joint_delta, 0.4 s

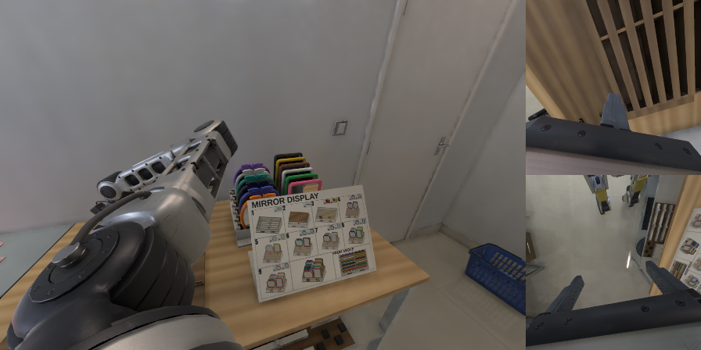R joints 126 37 -90 113 -54 98 -101, 323 -108 405, 0 0 -100, 0 100 0, 110. L joints 107 48 99 102 83 66 -20, 14 615 140, 0 0 -100, 79 62 0, 0. Torso joints 477. Base. Head 55 25. Camera 93 76 564, 52 74 -42, 82 -57 0

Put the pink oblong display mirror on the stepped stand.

L483625523460524478686500 B500500500
